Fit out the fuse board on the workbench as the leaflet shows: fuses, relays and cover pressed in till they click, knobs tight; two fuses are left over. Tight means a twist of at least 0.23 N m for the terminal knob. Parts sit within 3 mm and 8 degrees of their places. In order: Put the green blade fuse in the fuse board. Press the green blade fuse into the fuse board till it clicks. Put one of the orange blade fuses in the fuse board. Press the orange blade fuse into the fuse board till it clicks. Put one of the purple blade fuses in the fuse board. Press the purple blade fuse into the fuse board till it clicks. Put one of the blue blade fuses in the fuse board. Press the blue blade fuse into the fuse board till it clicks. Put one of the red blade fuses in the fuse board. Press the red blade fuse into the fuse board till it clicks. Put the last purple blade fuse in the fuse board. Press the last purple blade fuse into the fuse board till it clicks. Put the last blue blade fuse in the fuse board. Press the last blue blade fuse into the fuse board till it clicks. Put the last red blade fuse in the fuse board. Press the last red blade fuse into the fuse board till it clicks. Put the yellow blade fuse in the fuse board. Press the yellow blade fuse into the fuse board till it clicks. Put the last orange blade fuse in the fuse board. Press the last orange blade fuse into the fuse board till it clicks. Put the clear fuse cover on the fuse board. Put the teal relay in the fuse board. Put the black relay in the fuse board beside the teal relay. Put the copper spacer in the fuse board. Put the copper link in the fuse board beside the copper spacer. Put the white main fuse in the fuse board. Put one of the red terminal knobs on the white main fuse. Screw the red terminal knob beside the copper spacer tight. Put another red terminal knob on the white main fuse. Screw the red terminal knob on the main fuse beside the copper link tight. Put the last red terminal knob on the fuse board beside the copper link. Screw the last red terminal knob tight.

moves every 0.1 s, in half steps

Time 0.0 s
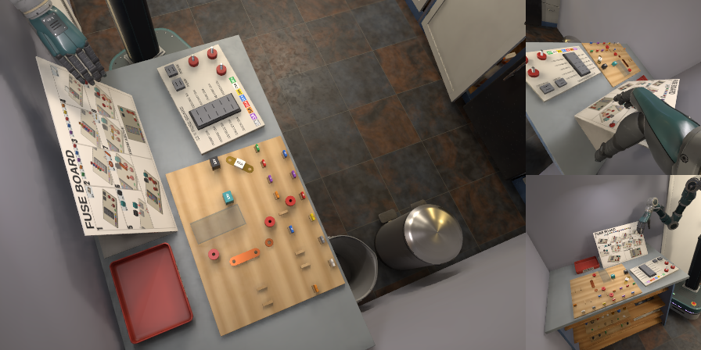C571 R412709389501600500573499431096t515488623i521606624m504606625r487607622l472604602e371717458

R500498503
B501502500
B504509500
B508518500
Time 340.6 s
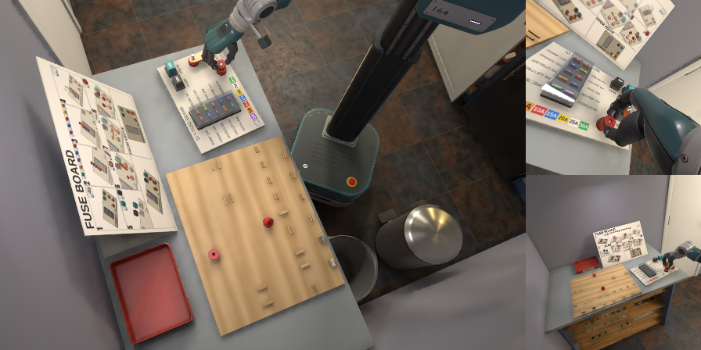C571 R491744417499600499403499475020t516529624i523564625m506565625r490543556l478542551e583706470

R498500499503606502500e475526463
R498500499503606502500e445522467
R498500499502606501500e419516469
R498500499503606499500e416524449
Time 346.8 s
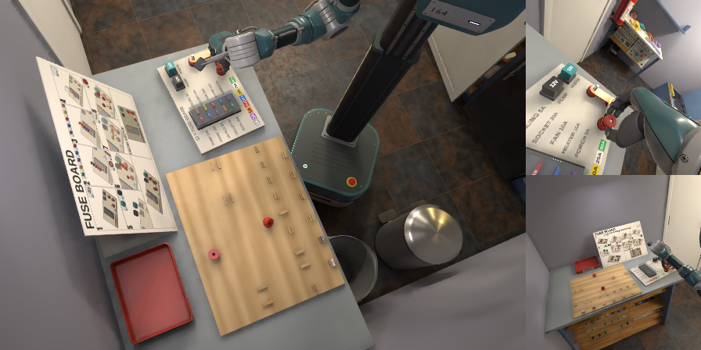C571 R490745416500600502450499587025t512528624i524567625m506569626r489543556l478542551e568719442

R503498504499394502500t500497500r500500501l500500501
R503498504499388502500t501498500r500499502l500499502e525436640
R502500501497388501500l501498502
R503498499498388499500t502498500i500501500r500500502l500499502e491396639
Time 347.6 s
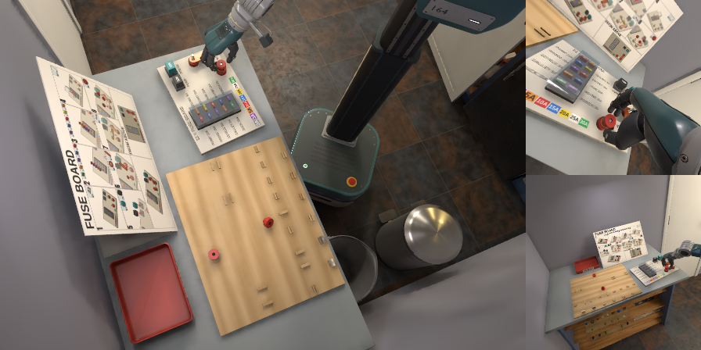C571 R491745416499600500414500449032t514523624i524570625m506571625r490542560l478540555e565684492

R501498498498410499500t501500501i499501501r500500502l500500502e415392537
R498498499498424499500r500500502e441442511
R500498496496434500500r500500502l500500502e463482496
R503498495496446500500r500500502e475502491
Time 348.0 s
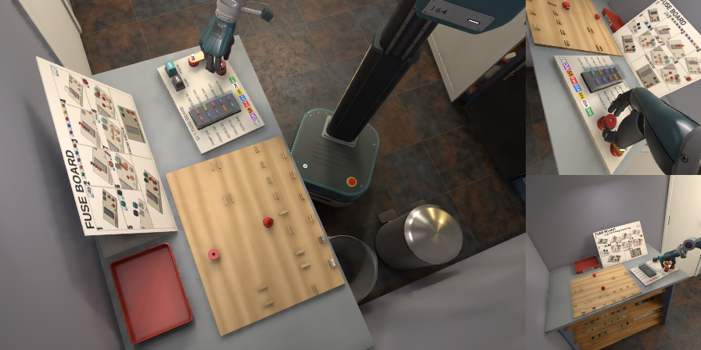C571 R490745416500600499456499410033t515523625i523571626m506571625r490542563l478540557e552669496

R502500497497470501500r500500502e491514491
R500502496500490500500l501500501e502522492
Rr500499501
hold
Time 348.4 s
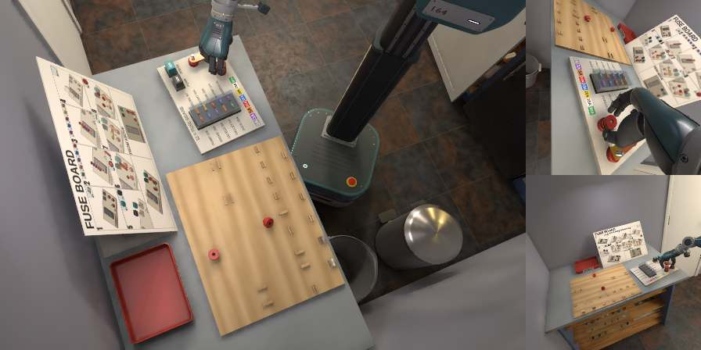C571 R490745416500600499468498405033t515523625i523571626m506571625r490541565l479540559e552672495

R501500498500500500500r500499501l500499501
hold
hold
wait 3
R505498496
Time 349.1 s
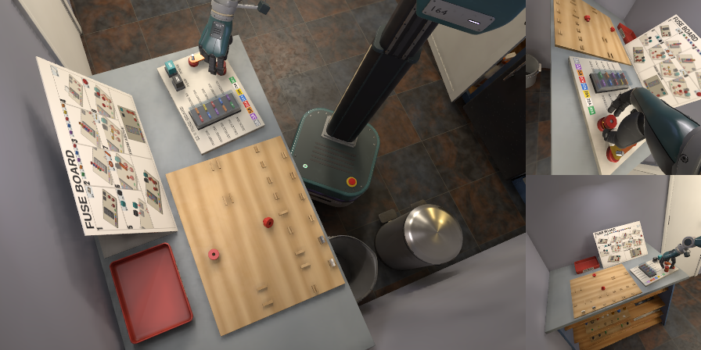C571 R490745416500600498468498405033t515523625i523571626m506571625r490540566l478539560e552672495

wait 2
R501500498
hold
Rt500505500i500493500m500495500
R501496498t500511500m500490500e505510496
R500496500t500508500i500492499m500489500e507514495
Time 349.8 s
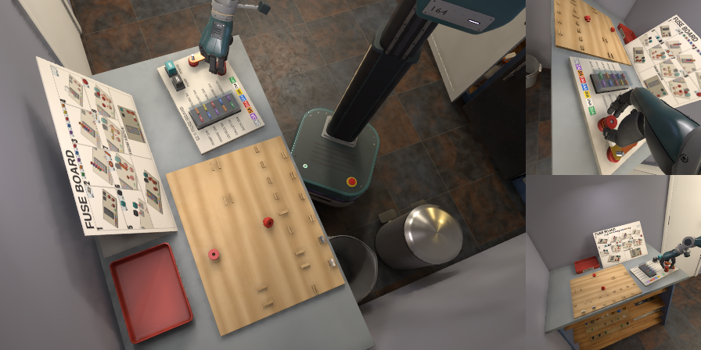C571 R490744416500600498468498405024t515527625i523566626m506566626r490540566l478539560e553673495

Rt500500499i500493499m500497499e505510496
Rt501514495i499492497m500494496r500500499l501500499
Rt503530488i498486495m500487493r500500497l501500497
Rt505542479i497479491m499480490
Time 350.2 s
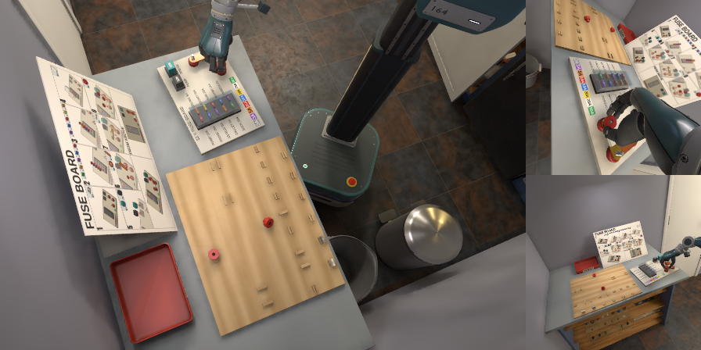C571 R490744416500600498468498405020t516529624i524563625m506565625r490540565l479539558e554674494

Rr500500497l501500497
Rt504540480i496479491m499480490r500500497l501501497
Rt503536484i495481493m500481491
R500498496500510500500r500500497l500500498e511516497
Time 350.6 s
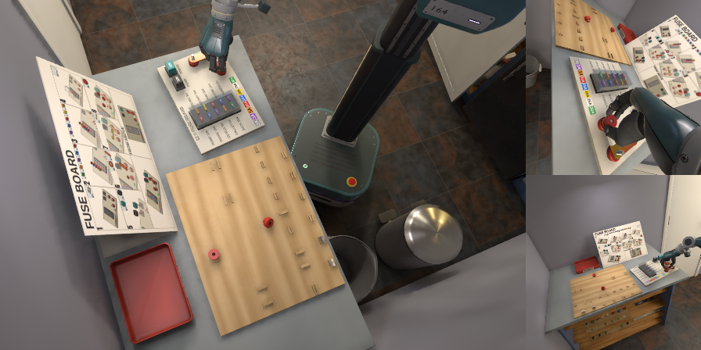C571 R490744416500600498468498405018t516531624i525562625m505565625r490540561l479540555e554674494

R499500497502534501500t504539480i496479491m500479489l500500498e543544489
R499500497502556501500m500479490r500501497l500500498
R497502496502566501500t506539481i495480492m500480490l500501498e568568472
R497502496502568501500t508538481i494483493r500501498
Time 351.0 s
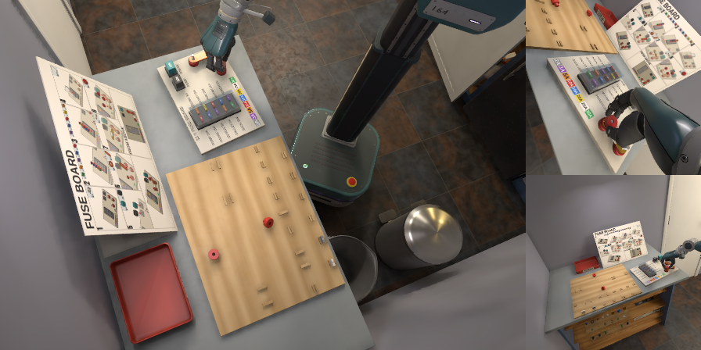C571 R491745416500600499439499421017t510531624i526560625m506565625r490541558l479540552e565684491

R497502498502568501500
R496502500502568501500t513537482r500501499l500501499
R497504501502570501500e549566438
R497504501502560501500t516537483i497484494r499501499e524540456
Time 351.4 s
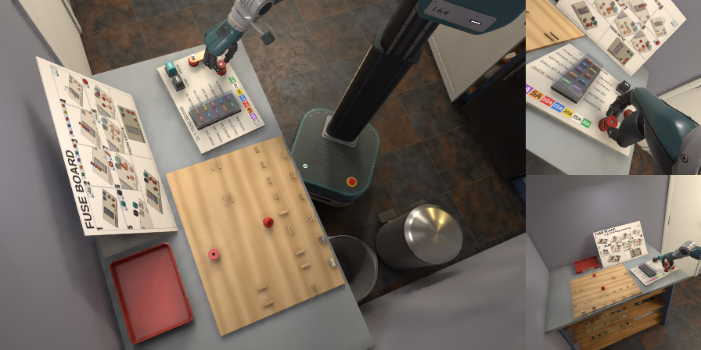C571 R491745416499600499409498458017t507531623i524560625m508565625r490542556l478541551e578700479

R498502503502534501500
R498502503
Rt519536484i496486494m497480491r500501500
Rt520535484
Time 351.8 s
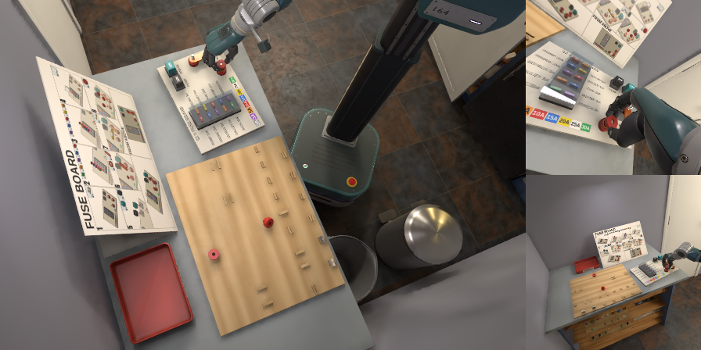C571 R491745416499600499404498471017t507530623i525559625m507565625r490542556l478541551e579702476

R499502502502504501500t513522493i497491497m499488495e495500502
R499502502502506501500t500504499i500498499m501498499r500499500e493498505
R499502502503508499500t497500500i501500500m501501500e491496504
R501500503501508498500t498500499i500501500m501502500e491494504
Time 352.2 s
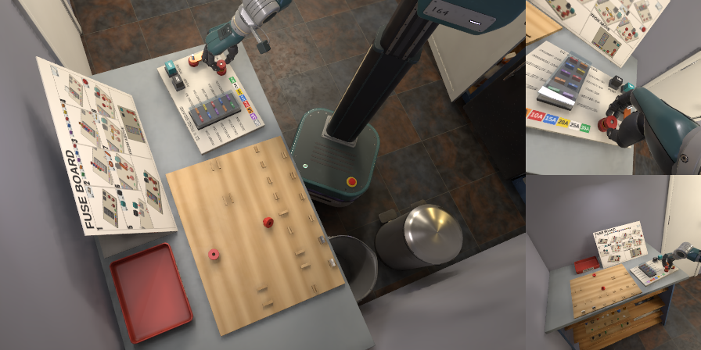C571 R491745416498600499404498473020t507528624i525561625m507566625r490542556l478541551e578701477

R501498503500494500500t499499499i500501500m501503500e483478522
R502498501500456500500t500499499i500502500m501503500e465446554
R503498502501424498500t503494500i500508500m500507500r500499502l500499502e444418572
R503498502500410500500t506494501i499510500m499505500r500499504l500499503e439420560
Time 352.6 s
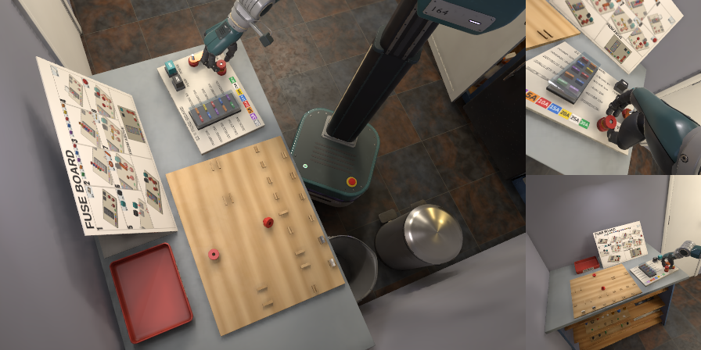C571 R490745416499600500414499449027t508525623i526565625m508570625r490541557l478541551e571691487

R503498499498408499500t506497501i498507500m499501500l500500505e436432540
R502496497498408499500t504500501i499502500r500499506l501500504e421428531
R502496497497418501500t502501500i499499500
R502498497497452501500t502501500r500500504l500500502
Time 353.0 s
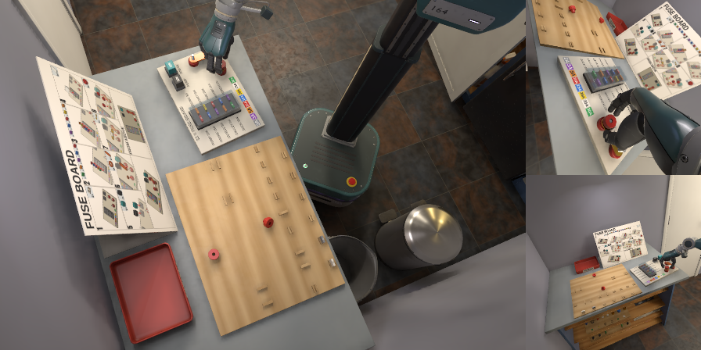C571 R490744416499600499461499408034t514522624i524571625m507571625r490540563l478541556e557677494

R502498497498482499500r500500502
Rr500500502l500500502
hold
hold
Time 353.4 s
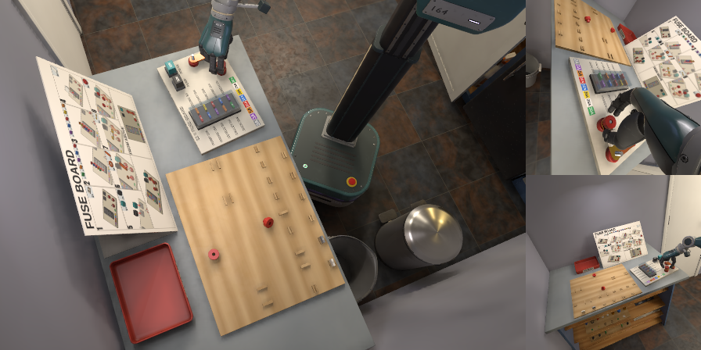C571 R490744416499600498468498405033t515523624i524571625m507571625r490540566l478540559e555676494

Rl501499500
hold
Rm499499500l501499501
Rt500506500i500494500m499493500
R501500498t500511500i500489500m500488500e506514494
Rt500511500i500490500e507516492
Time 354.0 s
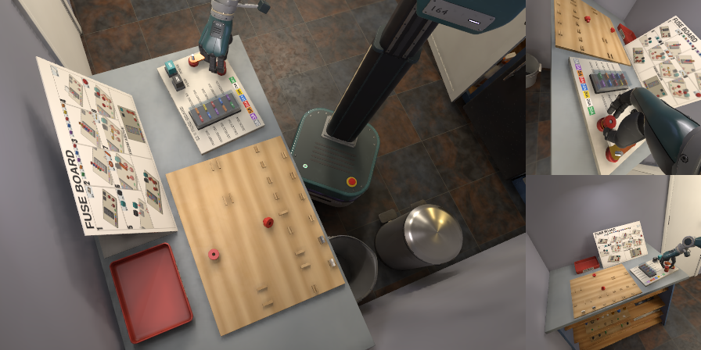C571 R490744416499600498468498405023t515527624i524565625m506565626r490540566l479539559e555676493

Rt501505498i500499499m500498498
Rt502522492i498493496m499491494r500500497l500500498
Rt504536483i497485493m499484491
Rt504538482i497482493m499482491r500500497l501500497
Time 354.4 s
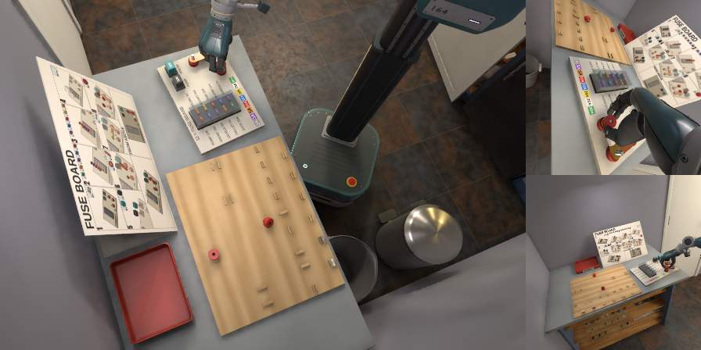C571 R490744416500600498468498405019t516530624i523564625m506564624r490540564l479539558e556677493

Rt504538482i497480493m499480491r500500497
Rr500500497l501500498
R499498497500502500500r500500497l500500498
R499500497500520500500t504538481r500500497l500500498e526532490
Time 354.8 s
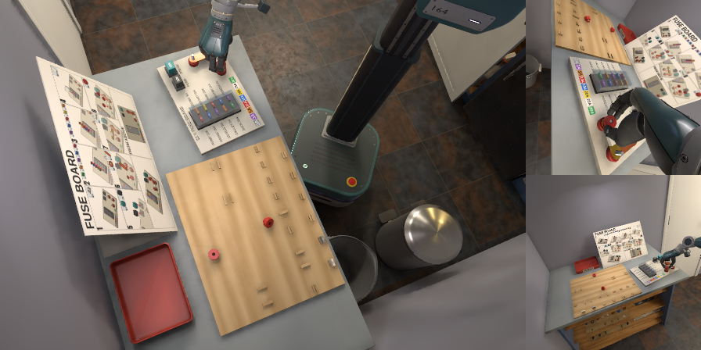C571 R490744416500600498468498405019t516530624i523564625m505564625r490540561l479539555e556677493

R499502497502544501500e568576469
R499502497502562501500r500501497l500501498e592602446
R499504497502568501500
R497504498502570501500
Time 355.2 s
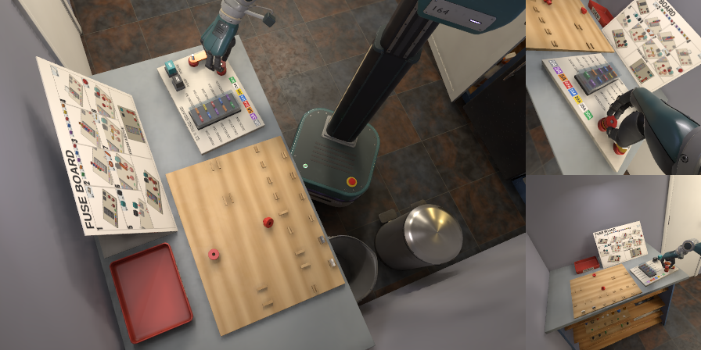C571 R491744416499600498435498424018t508531623i523561625m505564625r490540558l479540553e572694484

R496504500502568501500t513538481i498483493r500501499l500501499e555558443
R496504503502568501500e540548449
R496504503502568501500t519538481i497487494m499479489r499501499l500501499e523532463
R497502501502552501500e508518477
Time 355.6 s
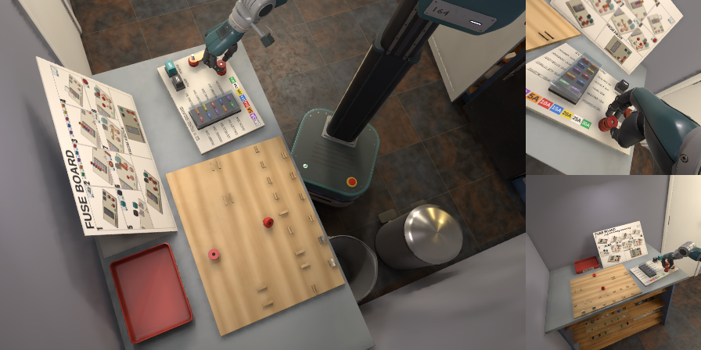C571 R491745416498600499408498461014t502533621i526560624m504564625r490541557l478541552e581703475

Rt523536482i495485494m501480490r500502499
Rt524536482i496483493m502483492
hold
Rt520534485m499485493
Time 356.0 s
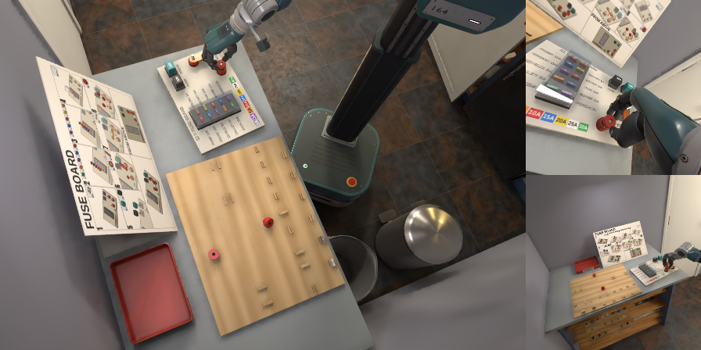C571 R490745417498600499404498471014t505533622i524563625m506562624r490543556l478542551e581704474

R503502495501504498500t510516495i499491497m499493497
R502502497501508498500t499500500i501500500m499500500e493500501
R502500497502508501500t500499500i500501500m500501500e495498502
R504496497502506501500t501499500i500502500m500502500e497502498
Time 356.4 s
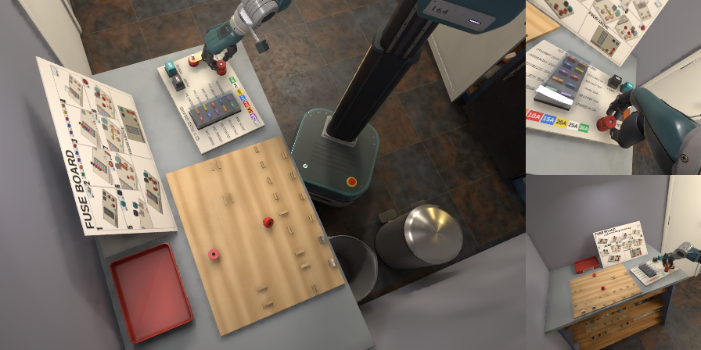C571 R490745417498600499403498474017t502531622i525564625m506563624r490543556l478542551e580704474

R504496497500480500500t502499500i500502500m500502500e481476530
R501498498500440500500t502497500i500504500m500503500
R502500501501414498500t507492501i499507500m500507500r500498504l501498502e426402591
R502500501499408497500t511492502i499505500m501507500r500499504l501497503e426412566
